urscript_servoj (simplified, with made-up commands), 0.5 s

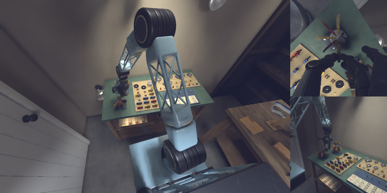R joints -6 39 14 108 2 30 -25, 678 229 136, 2 18 -98, 77 63 13, 3, tips 0 -13 176, 30 79 178, 0 13 178, -30 19 178. Torso joints 559. Camera 13 184 904, 60 -16 -79, -26 -96 0
servoj([-0.1000, 0.6799, 0.2382, 1.8787, 0.0380, 0.5221, -0.4449])
rq_move(250)
set_thumb([0.000, -0.013, 0.176])
set_index([0.030, 0.079, 0.178])
set_middle([0.000, 0.013, 0.178])
set_ring([-0.030, 0.019, 0.178])
set_torso([0.559])

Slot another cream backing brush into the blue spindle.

servoj([-0.1001, 0.6856, 0.2374, 1.8784, 0.0371, 0.5164, -0.4454])
rq_move(255)
set_thumb([0.000, -0.003, 0.172])
set_middle([0.000, -0.002, 0.172])
